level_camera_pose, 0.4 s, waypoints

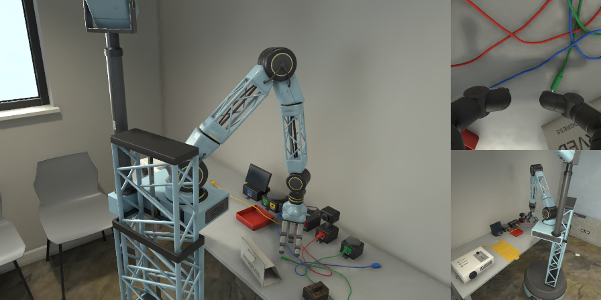R 306 912 1270, 0 100 2, -24 2 -97, 32, tips 0 -29 158, 30 122 159, 0 26 160, -30 125 157. Base. Camera 1794, 1 38 93, 100 -2 0
R576728568500600502476502403032t500500500i500500500m500500500r500500500 B500500500

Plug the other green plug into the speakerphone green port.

R572731555493600499511500401032i500503497
